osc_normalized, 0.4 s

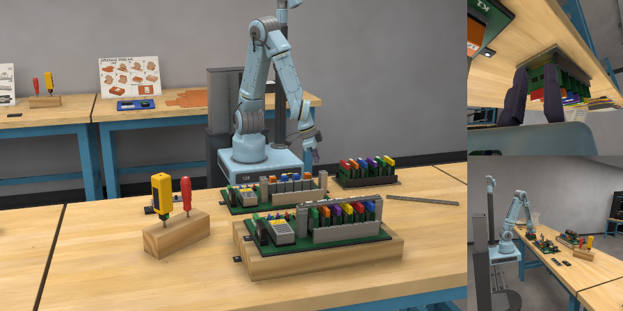R 371 181 92, 16 31 -94, -88 47 0, 20. Base. Camera 1901 -507 686, -92 22 -33, 24 97 -2

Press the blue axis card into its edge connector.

[-0.039, 0.153, 0.035, -0.067, 0.048, -0.268, 0.45, 0.000, 0.000, 0.000]
